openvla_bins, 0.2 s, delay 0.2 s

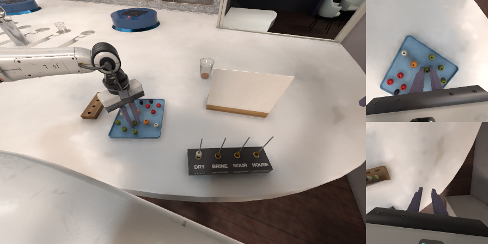R 552 -52 388, 0 63 77, 83 43 -35, 30. L -196 2 545, 0 64 77, -76 50 -42, 18. Base. Head 20 51. Camera 444, 0 -63 -77

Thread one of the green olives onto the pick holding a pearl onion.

128 128 128 128 128 128 60 132 116 110 128 128 128 24 128 128 128 128 128
